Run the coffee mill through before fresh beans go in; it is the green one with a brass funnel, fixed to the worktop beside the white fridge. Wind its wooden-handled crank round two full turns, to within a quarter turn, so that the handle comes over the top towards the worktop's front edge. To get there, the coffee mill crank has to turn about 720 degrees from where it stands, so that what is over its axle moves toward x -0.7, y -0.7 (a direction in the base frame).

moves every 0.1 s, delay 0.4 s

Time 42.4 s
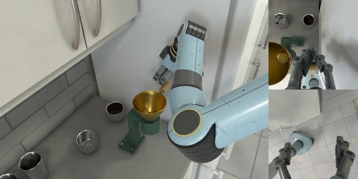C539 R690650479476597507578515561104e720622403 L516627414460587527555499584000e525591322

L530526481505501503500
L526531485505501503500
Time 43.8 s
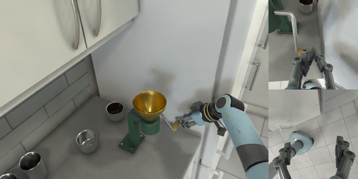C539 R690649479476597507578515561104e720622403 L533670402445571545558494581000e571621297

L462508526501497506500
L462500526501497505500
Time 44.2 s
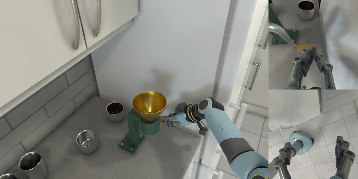C539 R690649479476597507578515561104e720622403 L520678412439566544556497583000e569624308

R501499499 L479460514504499508500
L486455509505499508500
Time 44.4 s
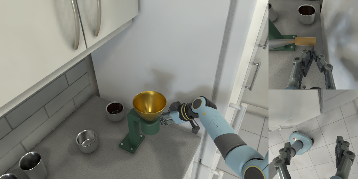C539 R690649479476597507578515561104e720622403 L513679416436563543555498584000e568626315

L494453505506499508500
R500500500 L499453501506500509500
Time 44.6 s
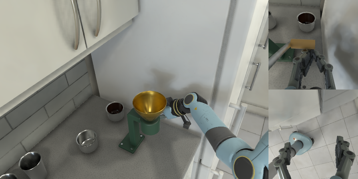C539 R690650479476597507578515561104e720622403 L506676422433560543553499585000e565626321

L505458497506500509500
L508463494505500507500
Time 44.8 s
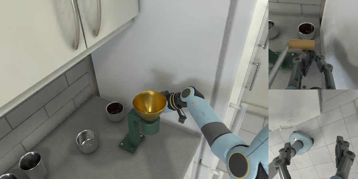C539 R690649479476597507578515561104e720622403 L502668425429555544553499585000e562625323

L509473494504499505500
L509481494
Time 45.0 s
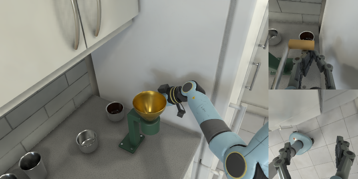C539 R690649479476597507578515561104e720622403 L501659426427550546552498585000e560624322

L512494493498500497500
L518502490494501490500
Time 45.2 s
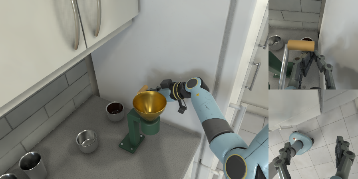C539 R690650479476597507578515561104e720622403 L503651425424544548553498585000e559623319

L525498484491501485500
L529484480490501484500
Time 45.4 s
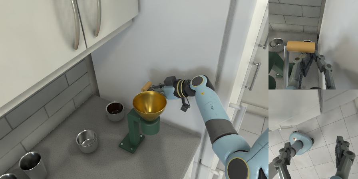C539 R690649479476597507578515561104e720622403 L505646423422540548552497585000e559622317

L525472483490502484500
L515466489490502484500
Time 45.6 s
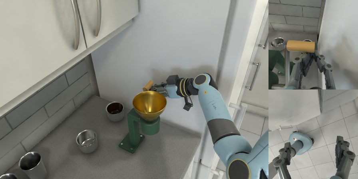C539 R690649479476597507578515561104e720622403 L507645422424544548552498585000e559622316

L500464498489502484500
L487464505489502484500
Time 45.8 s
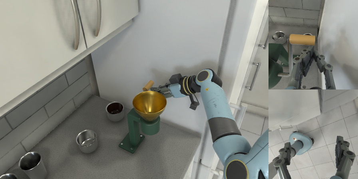C539 R690650479476597507578515561104e720622403 L512644418429554545552497585000e557620314

L475469512489502483500
L468476516490502483500
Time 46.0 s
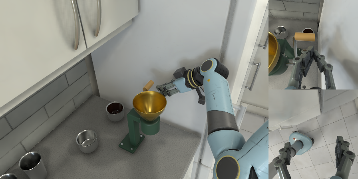C539 R690649479476597507578515561104e720622403 L517638415436564542553497585000e549615313

L465489518490502484500
L466503518491502485500
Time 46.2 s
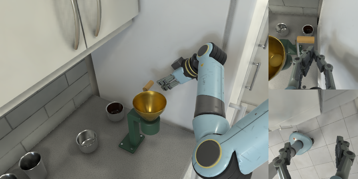C539 R690649479476597507578515561104e720622403 L516630415444574538554498584000e538606315

L472517516492502485500
L479525512494502487500
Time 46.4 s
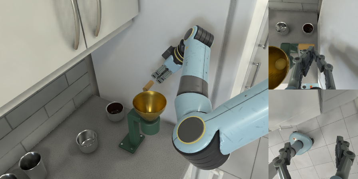C539 R690649479476597507578515561104e720622403 L511625418453582532555498584000e528595321

L487527508495502490500
L492523504496501493500
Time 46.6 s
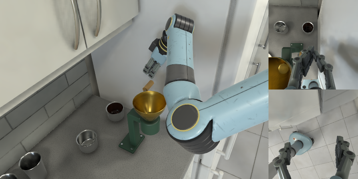C539 R690649479476597507578515561104e720622403 L504623422463589527556498583000e525592327

L496514502
hold
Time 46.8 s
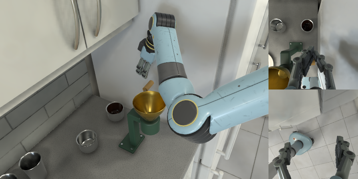C539 R690650479476597507578515561104e720622403 L498627425474594522557496582000e527595335

L500501500500500501500
hold
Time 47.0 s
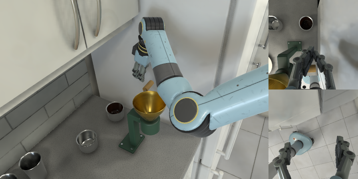C539 R690650479476597507578515561104e720622403 L496633426481596519557495582000e529597341

hold
L508497495501500501500
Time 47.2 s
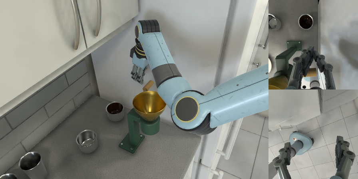C539 R690650479476597507578515561104e720622403 L495635427483597518557495582000e530599343

L516494489501499503500
L524488483503499507500
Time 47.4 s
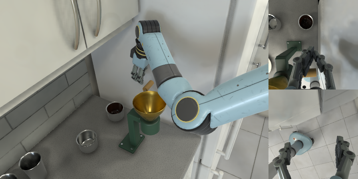C539 R690649479476597507578515561104e720622403 L495635427482597518557495582000e530599343

L528484481504498510500
L533484479505498511500
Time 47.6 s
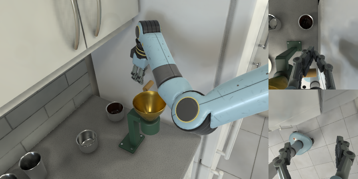C539 R690650479476597507578515561104e720622403 L495635427482597518557496582000e530599344

L537488478505498511500
L539495477506498510500
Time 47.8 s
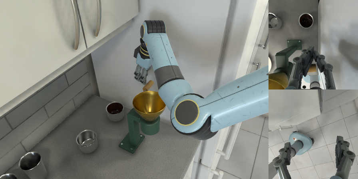C539 R690650479476597507578515561104e720622403 L499634424479596519557496582000e529598340

L539501476506498509500
L538507476506499508500
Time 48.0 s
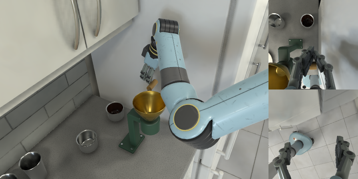C539 R690649479476597507578515561104e720622403 L505630421471593522556498583000e527596333

L537512477505500507500
L536517479505501505500
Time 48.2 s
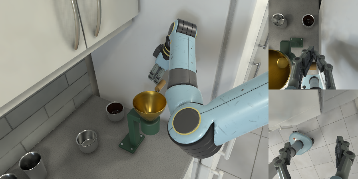C539 R690650479476597507578515561104e720622403 L512627416463589526555499583000e526593326

L534520480506501504500
L530526482506501504500
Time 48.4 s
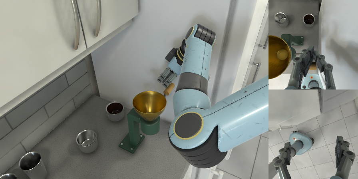C539 R690650479476597507578515561104e720622403 L520628411457585529554498584000e525591319

L525532484505501503500
L519538488504502502500
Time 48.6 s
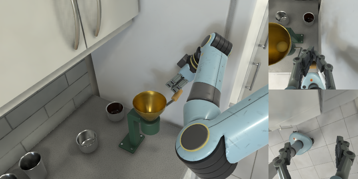C539 R690650479476597507578515561104e720622403 L527631407453582533555498584000e528594314

L513541492503502502500
L504543497503501502500
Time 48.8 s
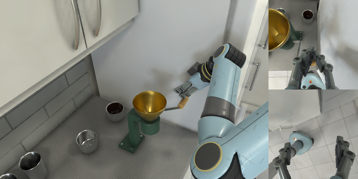C539 R690650479476597507578515561104e720622403 L534635403451579537556496583000e535601309

L497544501503501502500
L489543506502501503500
